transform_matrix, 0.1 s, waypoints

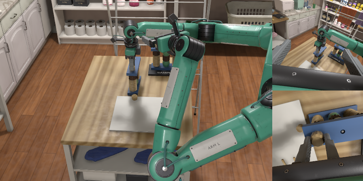R 780 -219 163, 0 0 -100, 25 -97 0, 28. L 523 105 536, 71 -67 -20, -68 -73 2, 110. Base. Camera 136 1229 1135, 32 -75 -58, -93 -38 -3
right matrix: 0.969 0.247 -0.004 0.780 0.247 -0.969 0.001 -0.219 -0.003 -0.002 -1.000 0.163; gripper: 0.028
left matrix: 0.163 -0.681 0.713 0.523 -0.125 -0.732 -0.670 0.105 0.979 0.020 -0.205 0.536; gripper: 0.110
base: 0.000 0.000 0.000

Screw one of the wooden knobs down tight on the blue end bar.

right matrix: 0.907 -0.422 -0.004 0.780 -0.422 -0.907 0.003 -0.220 -0.005 -0.001 -1.000 0.163; gripper: 0.018
left matrix: 0.162 -0.681 0.714 0.523 -0.125 -0.732 -0.670 0.105 0.979 0.020 -0.204 0.536
